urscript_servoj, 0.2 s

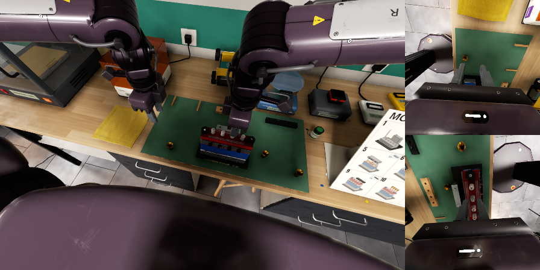R joints 121 15 -109 110 -70 24 95, 401 -11 950, 0 0 -100, -100 1 0, 21. L joints 132 55 -126 124 -77 18 64, 400 240 946, 0 0 -100, 100 0 0, 35. Torso joints 664. Base. Camera 121 18 1359, 50 12 -86, 24 -97 0
servoj([2.1098, 0.2652, -1.9065, 1.9224, -1.2171, 0.4169, 1.6547]) # right
rq_move(207) # right
servoj([2.3024, 0.9559, -2.1937, 2.1667, -1.3480, 0.3228, 1.1173]) # left
rq_move(173) # left
set_torso([0.664])
set_base([0.000, 0.000, 0.0000])

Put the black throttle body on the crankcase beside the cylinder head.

servoj([2.1342, 0.2861, -1.9478, 1.9100, -1.1970, 0.4347, 1.6946]) # right
rq_move(131) # right
servoj([2.3026, 0.9535, -2.1927, 2.1649, -1.3484, 0.3246, 1.1176]) # left
set_base([0.000, 0.000, 0.0004])
